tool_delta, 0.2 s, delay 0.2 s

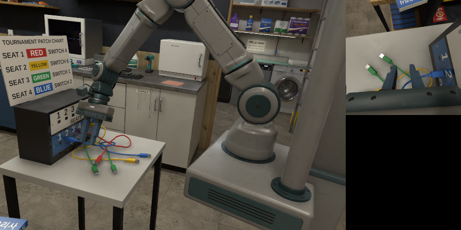R -242 370 738, -15 90 -41, -95 -1 32, 27. Base. Camera 453, 3 33 94, 100 -10 0

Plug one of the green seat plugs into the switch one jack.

R503484511528505445500 B500500500
